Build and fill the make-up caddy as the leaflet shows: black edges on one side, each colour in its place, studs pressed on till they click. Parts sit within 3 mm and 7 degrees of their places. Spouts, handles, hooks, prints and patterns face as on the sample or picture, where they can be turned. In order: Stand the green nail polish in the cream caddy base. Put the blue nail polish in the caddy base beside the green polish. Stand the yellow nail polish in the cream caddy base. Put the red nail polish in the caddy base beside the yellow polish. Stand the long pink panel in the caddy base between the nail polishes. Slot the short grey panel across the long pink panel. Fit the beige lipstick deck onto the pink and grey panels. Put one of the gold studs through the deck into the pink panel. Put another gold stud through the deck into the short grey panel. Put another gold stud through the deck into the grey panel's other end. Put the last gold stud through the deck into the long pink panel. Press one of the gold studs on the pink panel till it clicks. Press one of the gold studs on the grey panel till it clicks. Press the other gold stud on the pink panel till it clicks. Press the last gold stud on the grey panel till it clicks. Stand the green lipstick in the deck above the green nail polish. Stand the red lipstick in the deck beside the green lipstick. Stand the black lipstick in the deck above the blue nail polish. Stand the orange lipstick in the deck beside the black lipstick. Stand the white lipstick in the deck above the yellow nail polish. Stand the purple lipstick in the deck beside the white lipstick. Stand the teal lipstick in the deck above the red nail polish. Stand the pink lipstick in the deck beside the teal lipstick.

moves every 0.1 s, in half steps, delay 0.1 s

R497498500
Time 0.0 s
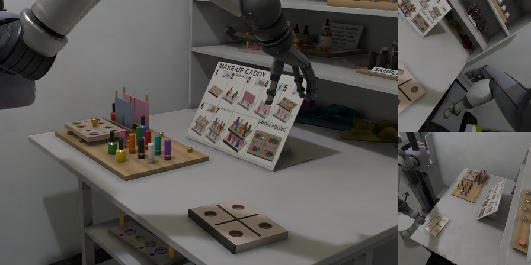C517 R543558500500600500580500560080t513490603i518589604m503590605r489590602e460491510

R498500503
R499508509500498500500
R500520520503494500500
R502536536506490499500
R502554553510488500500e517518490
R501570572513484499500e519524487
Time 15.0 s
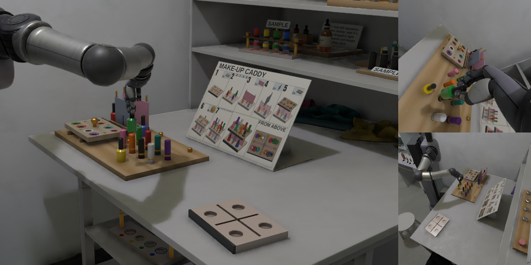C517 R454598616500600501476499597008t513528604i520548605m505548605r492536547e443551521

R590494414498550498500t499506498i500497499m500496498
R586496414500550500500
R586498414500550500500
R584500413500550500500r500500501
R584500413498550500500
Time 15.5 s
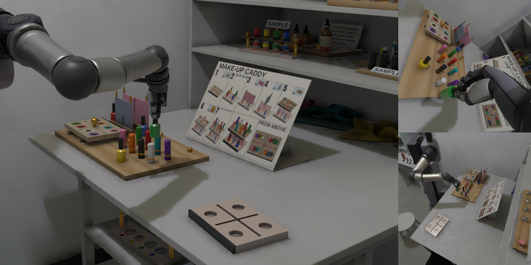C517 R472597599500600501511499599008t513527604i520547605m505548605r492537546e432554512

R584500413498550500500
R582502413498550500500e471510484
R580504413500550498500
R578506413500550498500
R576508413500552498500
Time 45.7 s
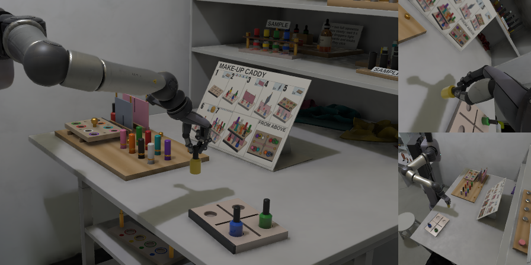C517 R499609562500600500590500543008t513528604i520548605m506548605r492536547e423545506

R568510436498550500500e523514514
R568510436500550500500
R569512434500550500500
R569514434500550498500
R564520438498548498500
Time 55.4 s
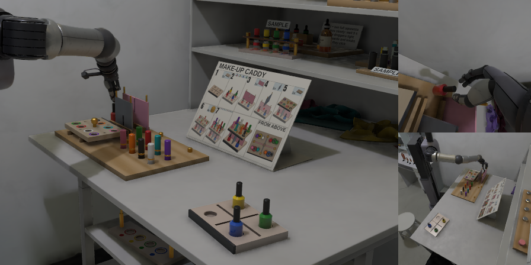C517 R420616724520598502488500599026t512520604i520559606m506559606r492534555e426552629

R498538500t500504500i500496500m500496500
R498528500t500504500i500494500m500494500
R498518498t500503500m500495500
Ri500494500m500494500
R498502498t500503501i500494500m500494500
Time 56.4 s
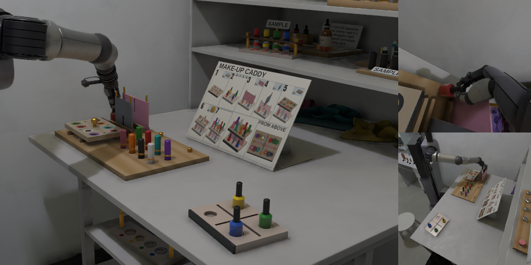C517 R420622724521598502488500599009t512527604i520548606m505548605r492534555e424555630

Rt501508498m500497499r500500497
R498486498m500496499e506500496
R498464498r500500498
R498432498r500500498
R498398498
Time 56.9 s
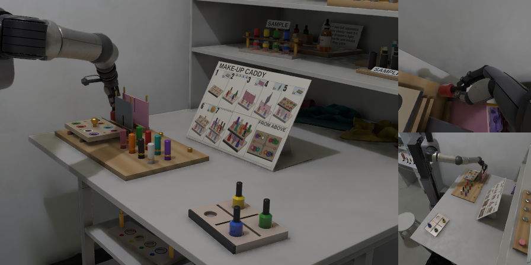C517 R420618724521598502488500599008t513527604i520548605m505548605r492534551e425553629

R498372500i499496499r500500498e531432490
R498358498r500500498e529432488
R503358488t501508497
R510366471500502500500t501509497i499495498r500501498
R522390443500504500500t501510497m500495498
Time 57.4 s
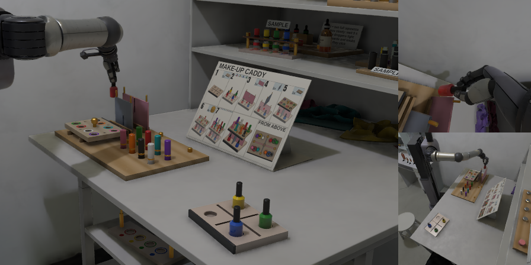C517 R420594723521598503488500599008t513528604i520548606m505548605r492534549e430542627

R536418414500506500500i498494498e579446429
R547448391500508500500r500501499e590466408
R555470375500508500500
R557484368498510500500
R557490364498510500500
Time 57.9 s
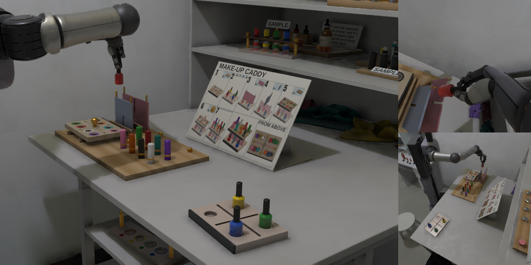C517 R430580702521598502493499600008t513528604i520548606m505548605r492536547e449531608

R555494363498510500500e565496372
R555498363498510500500e555506369
R557500364500510500500e545512361
R557502364500510500500e534514358
R557506364498508500500e522518357
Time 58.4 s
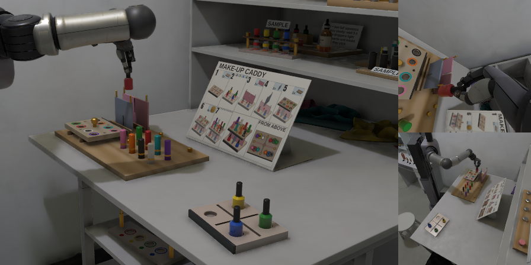C517 R442580675521598501500499600008t513528604i520548606m505548605r492536547e460531581

R557510364498508500500e510526352
R557510366498510502500
R557512366498510500500
R557512368498510500500
R557514368498510500500
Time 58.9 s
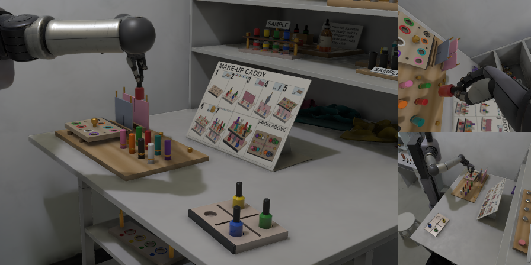C517 R454582647521598499506500600008t513528604i520548606m505548605r492536547e460537551

R557514368500510500500t500510497
R557516368500510500500
R555520367500510500500
R557522368498510500500
R557526370498508500500e409524398
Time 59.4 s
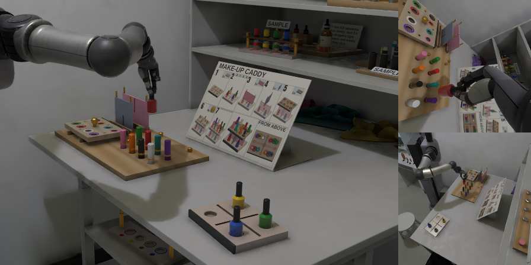C517 R465585623521598498513499599008t512528604i519548606m505548605r492536547e450544529

R557528370498508500500e406520409
R557528370500510500500
R557528370500510500500
R559530370500510500500
R559532372498510500500
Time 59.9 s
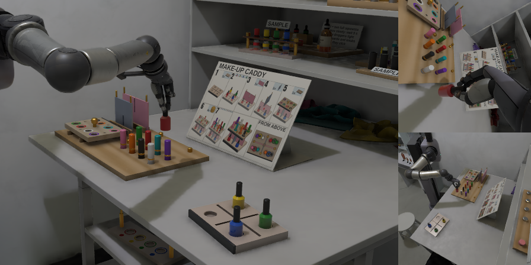C517 R478591593520598497519499598008t512528604i519548606m505548605r492536547e428549509

R557534372498510500500
R557536372498508500500e447520478
R557540372500508500500
R557542374500508500500
R557544376498510500500
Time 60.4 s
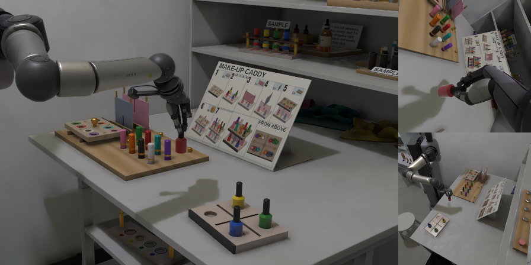C517 R490599567520598495525499597008t512528604i519548606m505548605r492536547e417553504

R557546376498510498500
R557546376498510498500e498528506
R555546373500508498500e507530511
R552548377500508500500e517530515
R550552385498508500500e527528520
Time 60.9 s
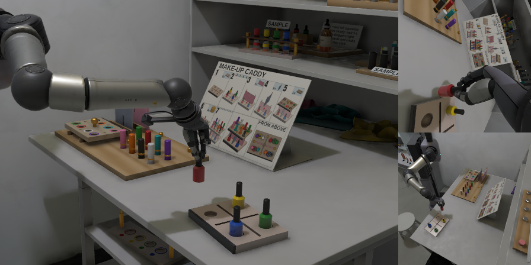C517 R501608543520598494531499595008t512528604i519548606m505548605r492536547e416557505

R540554409498508500500
R528550442
R514538469
R507522488
hold
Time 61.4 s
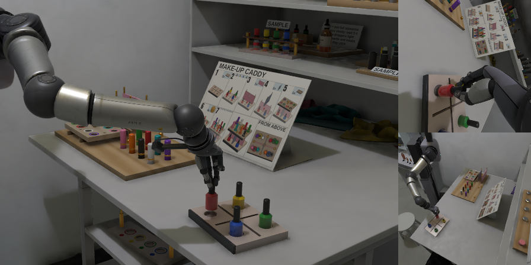C517 R508618528519598493535500594008t512528604i519548606m505548605r492536547e421562509

hold
R500500502
hold
hold
R498498502
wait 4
R500498506
hold
